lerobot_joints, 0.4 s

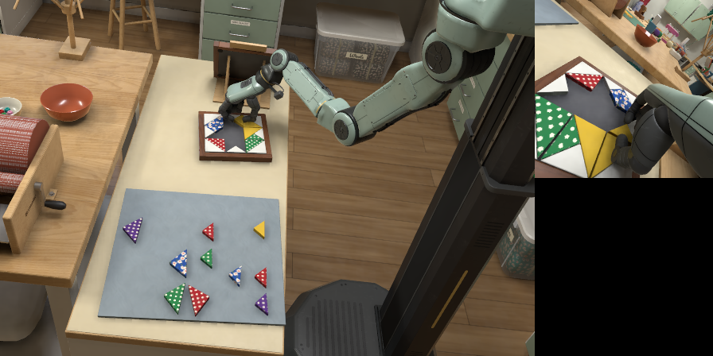R joints 54 26 71 31 -76 -59, 523 -425 25, 0 0 -100, 100 5 0, 13, tips 22 33 129, 23 77 130, 8 53 81, -13 50 73. Torso joints 671. Base. Camera 514 1056 1169, -6 -73 -68, -99 -4 13
{"j1.pos": 54.3, "j2.pos": 25.7, "j3.pos": 70.6, "j4.pos": 31.1, "j5.pos": -76.2, "j6.pos": -59.1, "grip.pos": 11, "thumb_x.pos": 22.4, "thumb_y.pos": 33.4, "thumb_z.pos": 129.2, "index_x.pos": 23.3, "index_y.pos": 77.4, "index_z.pos": 130.3, "middle_x.pos": 8.0, "middle_y.pos": 52.7, "middle_z.pos": 81.3, "ring_x.pos": -13.1, "ring_y.pos": 49.7, "ring_z.pos": 72.7, "t1.pos": 670.8, "forward.pos": 0.0, "left.pos": 0.0, "turn_left.pos": 0.0}

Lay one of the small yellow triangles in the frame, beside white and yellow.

{"j1.pos": 54.3, "j2.pos": 25.6, "j3.pos": 70.6, "j4.pos": 31.0, "j5.pos": -76.2, "j6.pos": -59.1, "grip.pos": 12, "thumb_x.pos": 21.8, "thumb_y.pos": 32.9, "thumb_z.pos": 129.2, "index_x.pos": 23.3, "index_y.pos": 78.4, "index_z.pos": 130.3, "middle_x.pos": 8.0, "middle_y.pos": 52.7, "middle_z.pos": 81.4, "ring_x.pos": -13.1, "ring_y.pos": 49.5, "ring_z.pos": 72.1, "t1.pos": 670.8, "forward.pos": 0.1, "left.pos": 0.0, "turn_left.pos": 0.0}
